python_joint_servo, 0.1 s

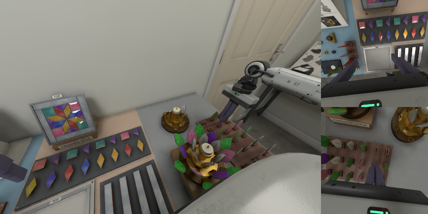R joints 119 96 -117 101 -83 91 -82, 341 -499 63, 0 17 -98, 100 -4 0, 2. L joints 120 64 -93 120 -66 103 -121, 350 270 219, 0 0 -100, 0 -100 0, 128. Torso joints 308. Base. Camera 145 -37 477, 67 -33 -66, -44 -90 0
right.servo_j([2.074, 1.681, -2.049, 1.759, -1.445, 1.583, -1.433])
right.gripper.move(0.002)
left.servo_j([2.090, 1.109, -1.627, 2.102, -1.158, 1.801, -2.106])
left.gripper.move(0.128)
torso.move(0.308)
base.move(0.000, 0.000, 0.000)

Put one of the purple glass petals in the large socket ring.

right.servo_j([2.076, 1.681, -2.044, 1.759, -1.444, 1.590, -1.432])
right.gripper.move(0.000)
